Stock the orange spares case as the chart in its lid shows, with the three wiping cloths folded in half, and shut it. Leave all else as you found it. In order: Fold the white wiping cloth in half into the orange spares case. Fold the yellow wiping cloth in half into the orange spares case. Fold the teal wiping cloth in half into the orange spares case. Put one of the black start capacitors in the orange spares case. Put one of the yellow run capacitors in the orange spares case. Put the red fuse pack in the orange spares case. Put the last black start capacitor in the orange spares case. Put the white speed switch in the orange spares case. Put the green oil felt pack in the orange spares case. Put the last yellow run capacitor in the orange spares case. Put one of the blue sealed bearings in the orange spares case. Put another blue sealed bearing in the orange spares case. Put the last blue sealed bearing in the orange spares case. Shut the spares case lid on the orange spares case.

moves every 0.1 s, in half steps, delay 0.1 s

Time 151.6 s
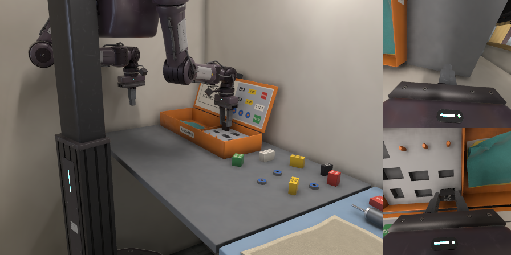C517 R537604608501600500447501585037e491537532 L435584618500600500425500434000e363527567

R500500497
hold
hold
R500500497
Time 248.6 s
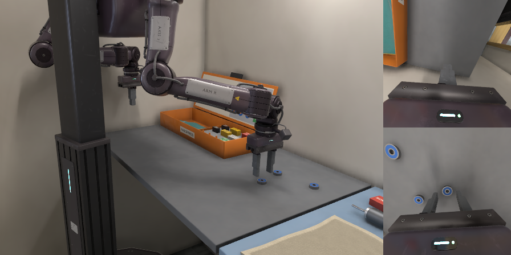C517 R557611498500600500415500447046e477539491 L435584618500600500425500434000e363527566

R500522500
R500524497
R500524497
R498526499
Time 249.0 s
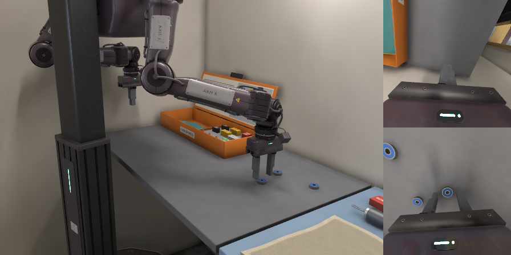C517 R557614498500600500415500448046e478538488 L435584618500600500425500434000e364527566

R500524497
R500516497
hold
hold
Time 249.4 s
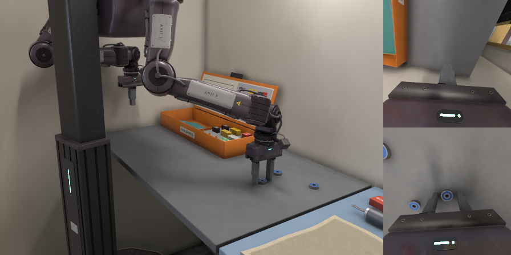C517 R557619498500600500415500448046e478538486 L435584618500600500425500434000e364527566

hold
hold
R501504498500502500496
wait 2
R498504499500500500496
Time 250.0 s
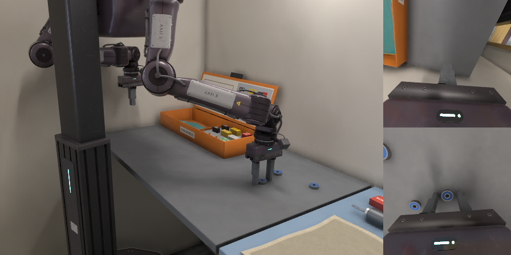C517 R557619498500600500414500449042e478538486 L435584618500600500425500434000e364527566

R500504497501500498496
R500504497501500498496
R500504497500500500496
R500504500500498500496
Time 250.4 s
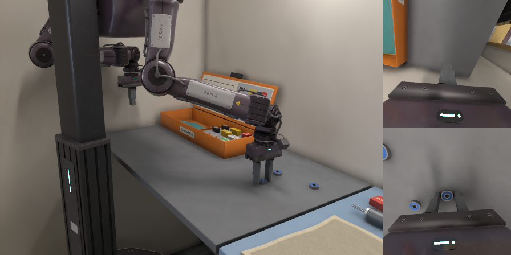C517 R557619498500600500414500449036e478537485 L435584618500600500425500434000e364527566

R501504498500500500496
R501504498500500500496
R501504498502500501496
hold
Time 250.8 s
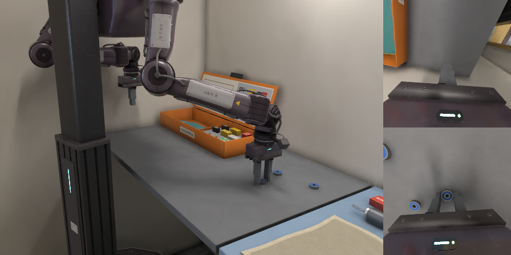C517 R557619498500600500414500448030e478537485 L435584618500600500425500434000e364527566

R500504497500500500496
hold
hold
hold
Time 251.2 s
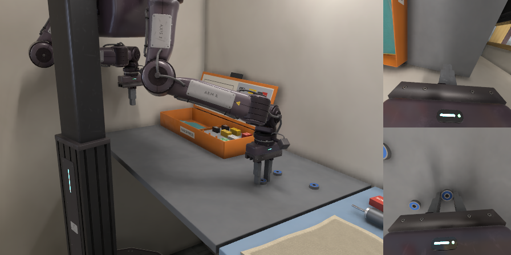C517 R557619498500600500414500448029e478537485 L435584618500600500425500434000e364527566

R501504498e503500500
Re514494481
Re522490466
Re524486460
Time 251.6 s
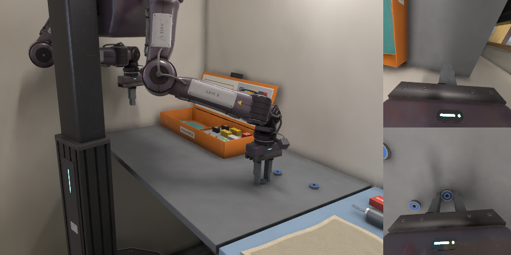C517 R557618498500600500414500448029e479537482 L435584618500600500425500434000e364527566

Re527482460
Re531480458
Re534476458
Re536474459
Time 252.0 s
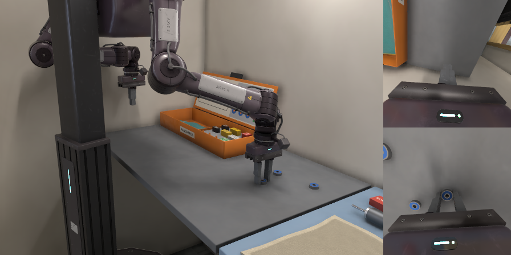C517 R557619498500600500414500448029e485532471 L435584618500600500425500434000e364527566

Re538470459
Re541468462
Re544464464
Re547460467
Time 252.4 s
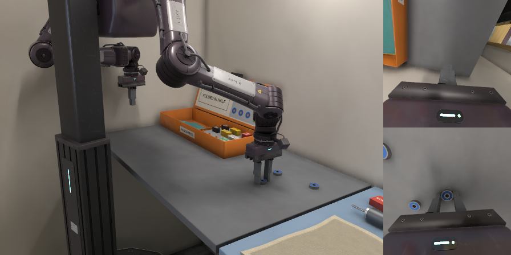C517 R557619498500600500414500448029e494525462 L435584618500600500425500434000e364527566

Re550458470
Re552458474
Re552456479
Re553454485
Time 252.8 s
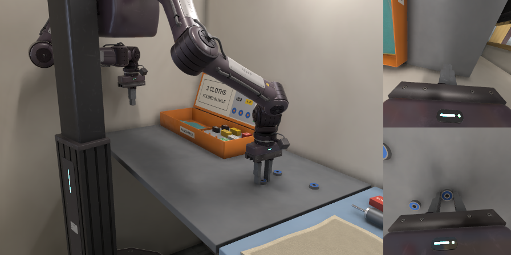C517 R557619498500600500414500448029e504516455 L435584618500600500425500434000e364528566

Re555454489
Re555454492
Re554456499
Re553456504
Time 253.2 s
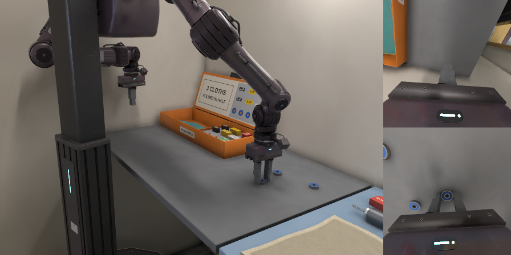C517 R557619498500600500414500448029e515506452 L435584618500600500425500434000e364527566

Re550456507
Re547460510
Re545462513
Re541464514
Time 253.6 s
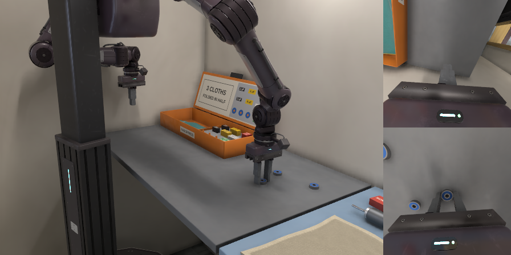C517 R557619498500600500414500448029e525498453 L435584618500600500425500434000e364527566

Re537468516
Re532470515
Re528474514
R500490497
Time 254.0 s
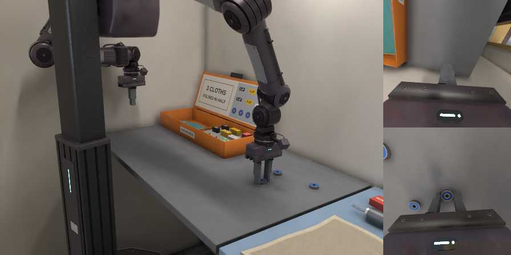C517 R557619498500600500414500448029e533492457 L435584618500600500425500434000e364527566

R498470499
R495456506
R490450521
R480452541
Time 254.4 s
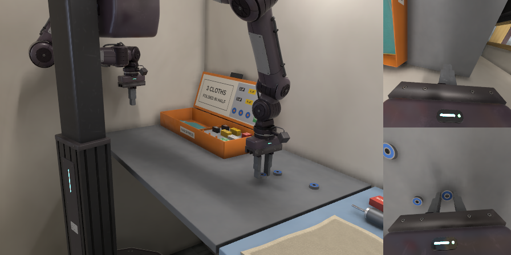C517 R557612499500600500414500448029e536484457 L435584618500600500425500434000e363527566

R470458564
R465466576
R464474578
R464480575
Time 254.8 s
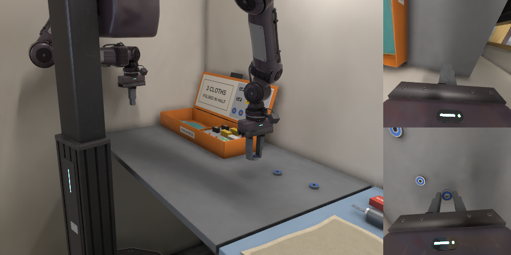C517 R551602512500600500414500448029e538482457 L435584618500600500425500434000e364527566

R465484573e499556526
R467488572
R465492573
R465496573e502568552
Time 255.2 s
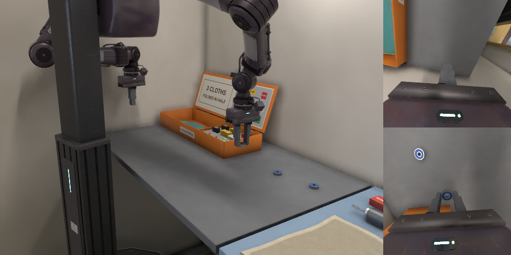C517 R543598529500600500414500448029e537494462 L435584618500600500425500434000e363527566

R465498573e503564564
R465500573
R465504573
R464506572e511544584
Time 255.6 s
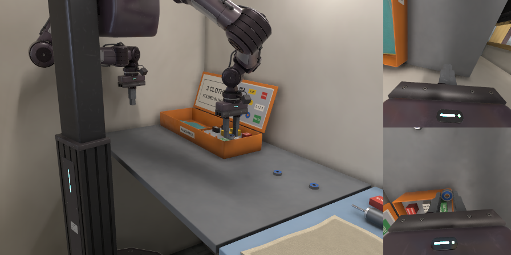C517 R535596546500600500414500448029e536508473 L435584618500600500425500434000e364527566

R464504572e526522592
R467502572e526512597
R467504572e519510599
R465506573e517504602
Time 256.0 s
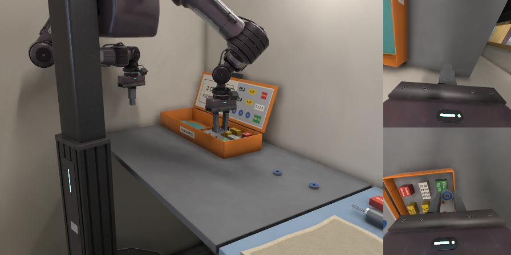C517 R526597566500600500414500448029e540514495 L435584618500600500425500434000e363527566

R465506573e516494607
R465510573e512486608
R465514573e505482610
R469516566e495486600
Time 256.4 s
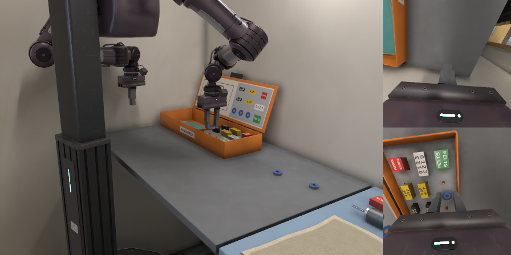C517 R519598581500600500414500448029e542513510 L435584618500600500425500434000e363527566

R474518554
R480520541
R486520525
R492516512
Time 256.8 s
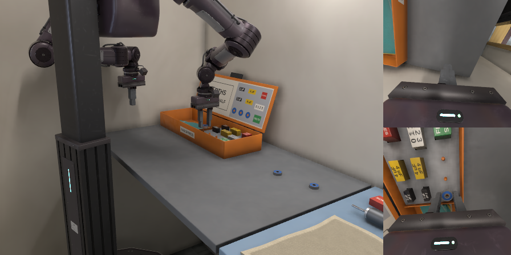C517 R514602594500600500414500448029e540513526 L435584618500600500425500434000e363527566

hold
hold
hold
hold
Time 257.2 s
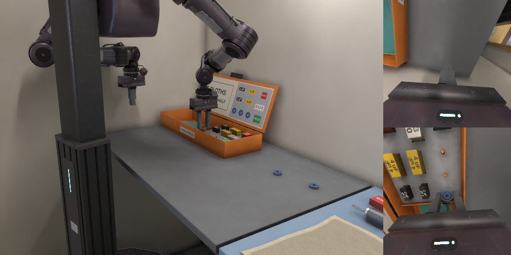C517 R513604596500600500414500448029e539513527 L435584618500600500425500434000e363527566

hold
hold
R500500497
hold
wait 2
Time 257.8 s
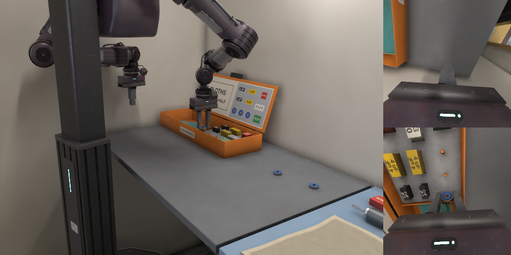C517 R513603596500600500414500448029e539513527 L435584618500600500425500434000e363527566

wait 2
R500504497
R500506497
R498508496
R500506497
R500506497
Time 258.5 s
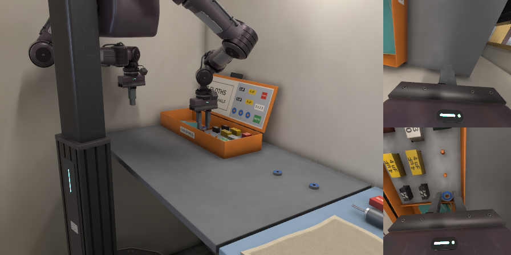C517 R512604596500600500414500448029e538514527 L435584618500600500425500434000e363527566

R500508497
R500510497
R501510498
R500510497
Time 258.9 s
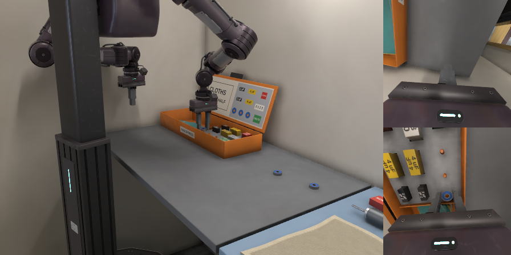C517 R512606596500600500414500448029e538514527 L435584618500600500425500434000e363527566

R500502497
hold
hold
hold
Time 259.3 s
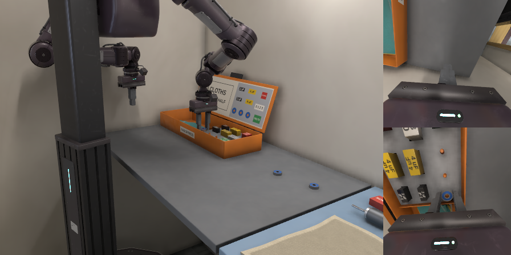C517 R512606596500600500414500448029e538514527 L435584618500600500425500434000e363527566

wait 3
R501502496
hold
R501506496
R501508496
R501510496
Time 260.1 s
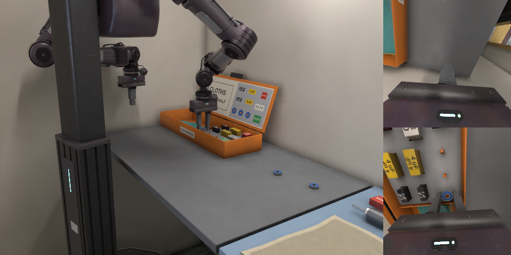C517 R512606596500600500414500448029e538514527 L435584618500600500425500434000e363527566

R500502497
hold
hold
hold
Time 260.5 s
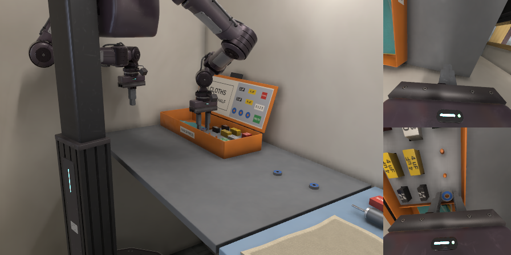C517 R512606596500600500414500448029e538514527 L435584618500600500425500434000e363527566

hold
hold
R501500496
hold
hold
R502500494
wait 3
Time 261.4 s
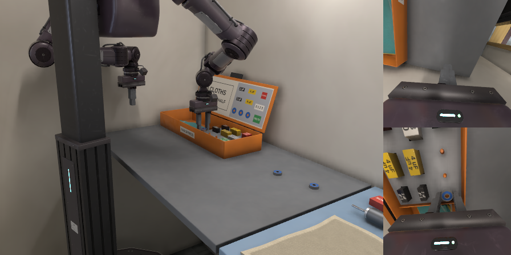C517 R512606596500600500414500448029e538514527 L435584618500600500425500434000e363527566

R502502494
hold
R502504494
R502506494
R502508494
R502512494
R500502497500500500500
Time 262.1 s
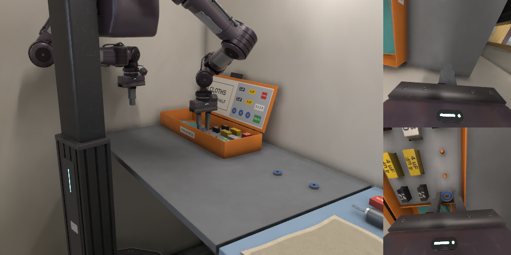C517 R512606596500600501414500448029e538514527 L435584618500600500425500434000e363527566

R501500496
hold
hold
hold
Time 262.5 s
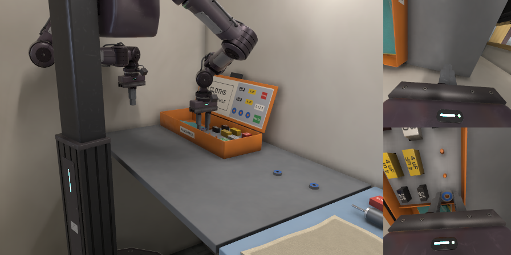C517 R512606596500600501414500448029e538514527 L435584618500600500425500434000e363527566

L500500494
R501500496500500500490
R501502496
R501506496
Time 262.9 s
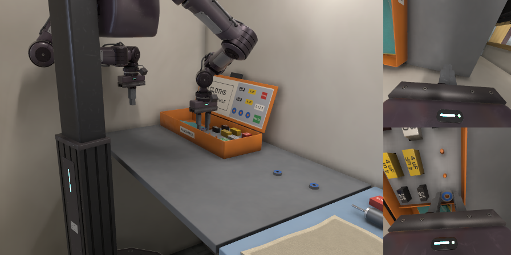C517 R512606596500600501414500448029e538514527 L435584618500600500425500434000e363527566

R501510496
R501512496
hold
R502510494
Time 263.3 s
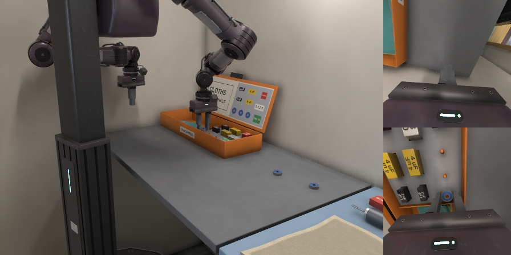C517 R512606596500600501415500448029e538514527 L435584618500600500425500434000e363527566

L501502498
R501508496
R500508494
hold
R501508496
R501508498
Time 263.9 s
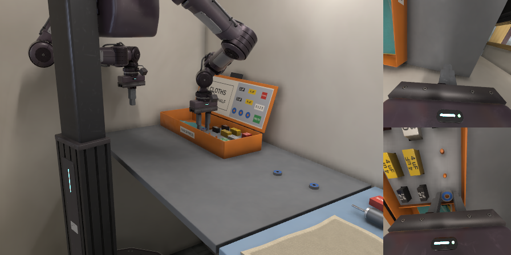C517 R512606596500600501415500448029e538514527 L435584618500600500425500434000e363527566

hold
R503508497
R504508495
R505508497
R504508495
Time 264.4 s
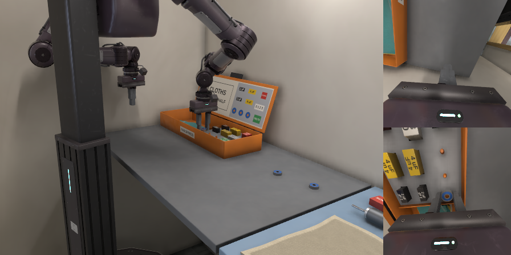C517 R512606596500600500415500448029e538514527 L435584618500600500425500434000e363527566

R505508494
R504508493
hold
R502508491
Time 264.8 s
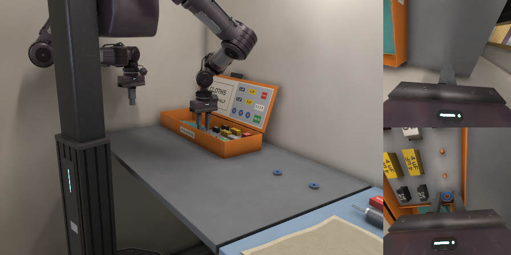C517 R512606596499600501415500448029e538514527 L435584618500600500425500434000e363527567

R501508490
R499508492
hold
R497510492
R495510493
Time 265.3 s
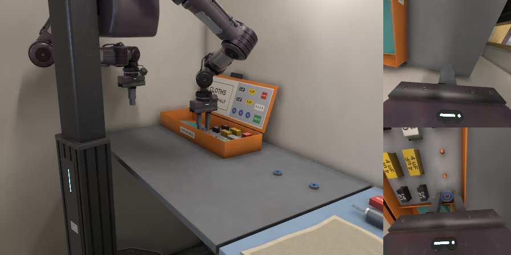C517 R512606596500600501415500448029e538514526 L435584618500600500425500434000e363527566

hold
R495508496
hold
R497510497
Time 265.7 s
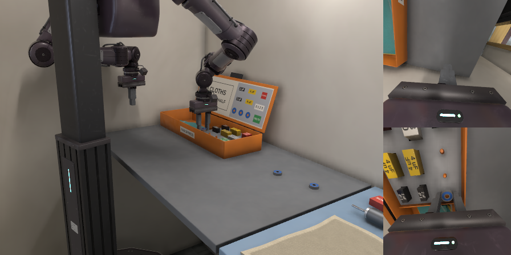C517 R512606596500600501414501448029e538514527 L435584618500600500425500434000e363527566

R497508500
hold
R500508500500500500500
R501508498
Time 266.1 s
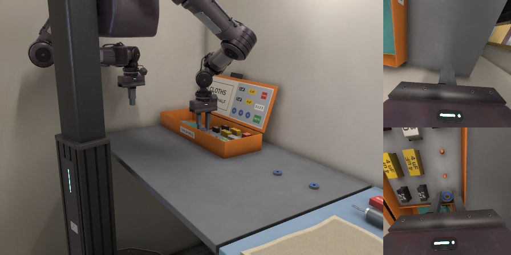C517 R512606596500600500414500448029e538514528 L435584618500600500425500434000e363527566

R503508500
hold
R504506498
R505506497
hold
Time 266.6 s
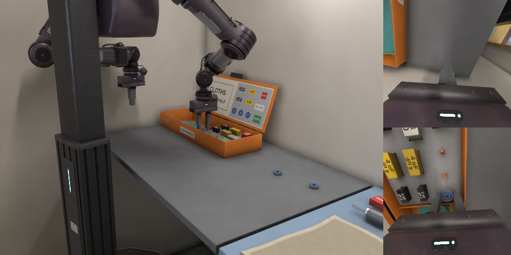C517 R512606596500600500415500448029e538514528 L435584618500600500425500434000e363527566

R507508495
R505508494
R505508491
hold
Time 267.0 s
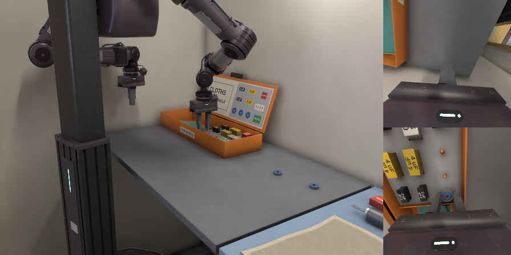C517 R512606596500600500415500448029e538514527 L435584618500600500425500434000e363527567

R502508491
R501508490
hold
R499510489
R498510490
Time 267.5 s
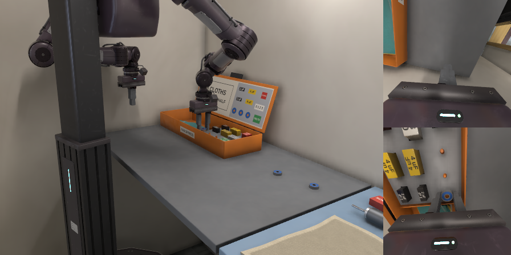C517 R512606596500600501415501448029e538514526 L435584618500600500425500434000e363527567

R497510492
hold
R497510495
hold
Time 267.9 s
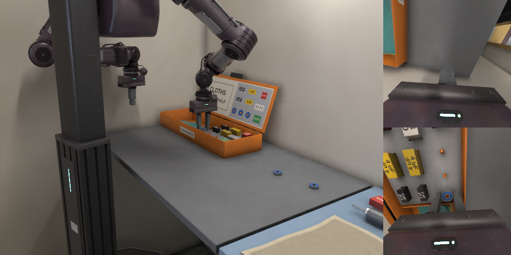C517 R512606596500600501414501448029e538515527 L435584618500600500425500434000e363527566

hold
R500508494
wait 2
R498510493
R500508494
R500508494499504502500
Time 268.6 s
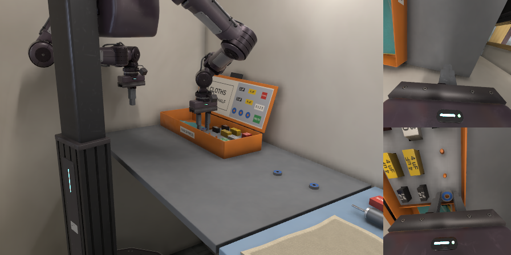C517 R512606596500600501414501448029e538515527 L435584618500600500425500434000e363527566

hold
R498510493500498500500
R500510494500494500500
R500508494500494500500
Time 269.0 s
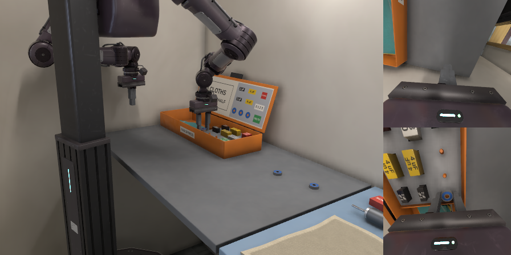C517 R512606596500600501414501449029e538515527 L435584618500600500425500434000e363527566

R498508493500500500500
R498508493500506500500
R500508494
R500510494497500500500
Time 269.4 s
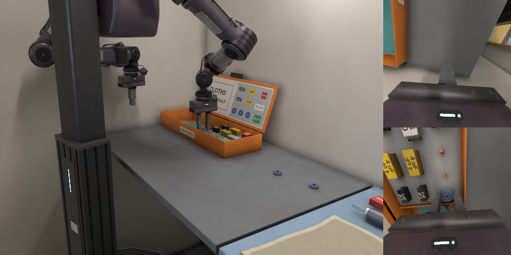C517 R512606596500600501414501449029e538515527 L435584618500600500425500434000e363527566

R498510493497496500500
R500508494500494500500
R500508494500498500500
R500508494500504500500
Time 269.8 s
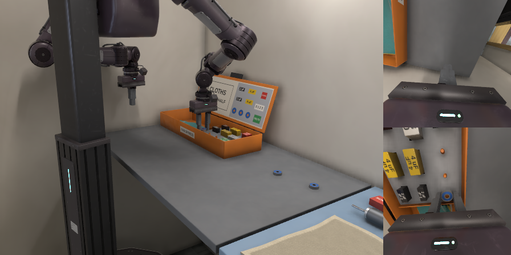C517 R512606596500600501415501447029e538515527 L435584618500600500425500434000e363527566

R501510496500506500500
hold
R501508493500496500500
R502508494500494500500
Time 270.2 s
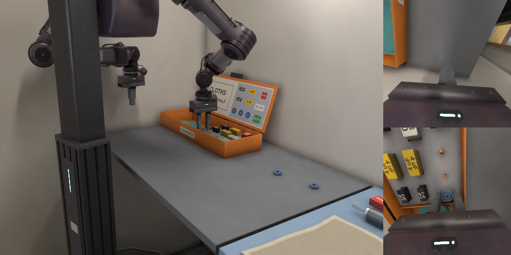C517 R512606596500600501414501449029e538515527 L435584618500600500425500434000e363527566

hold
R502510491498502499500
R502508491498506499500
hold
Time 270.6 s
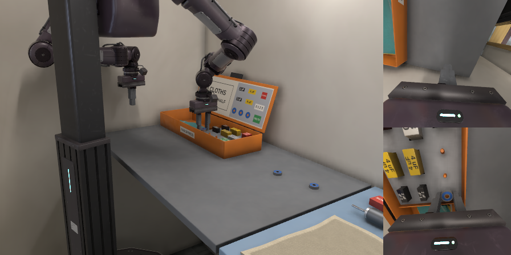C517 R512606596500600501414501448029e538515527 L435584618500600500425500434000e363527566

R502510491499498502500
R501510490499494502500
hold
R499510492498502499500
